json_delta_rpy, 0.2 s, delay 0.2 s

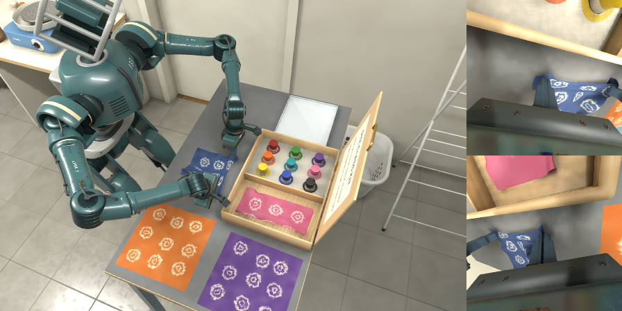R 484 -130 21, -1 43 -90, 2 -90 -43, 2. L 481 51 15, 1 -23 -97, 1 -97 23, 0. Base. Camera 845 -686 1091, -27 55 -79, 92 39 -5

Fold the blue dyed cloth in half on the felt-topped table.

{"right": {"grip": 0.04}, "left": {"position": {"x": 0.0, "y": 0.5, "z": -1.0}}}
